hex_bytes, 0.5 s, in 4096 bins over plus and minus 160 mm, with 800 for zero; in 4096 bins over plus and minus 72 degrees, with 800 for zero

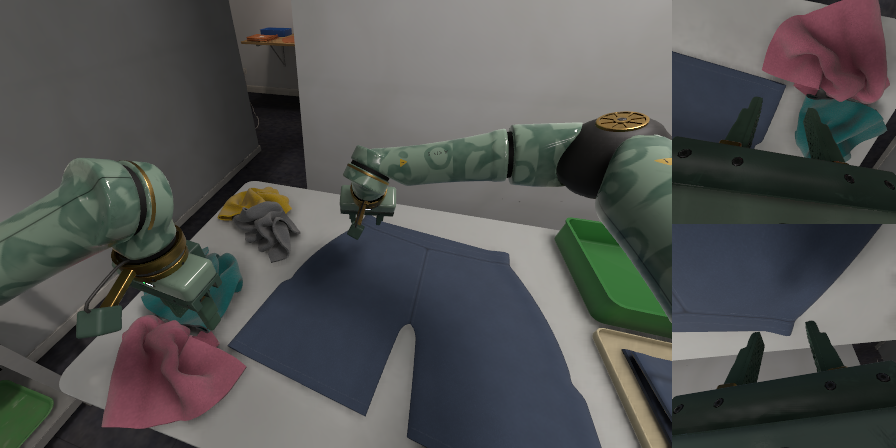R 73 416 481, 7 90 44, -99 2 12, 49. L -208 362 202, 0 100 0, -94 0 34, 49. Base. Head -15 42. Camera 526, 0 67 74, 100 0 0

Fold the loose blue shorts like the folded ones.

5D4789B6F8147BF82E8DF61E77CB457FB7FD8528DF800800800800800
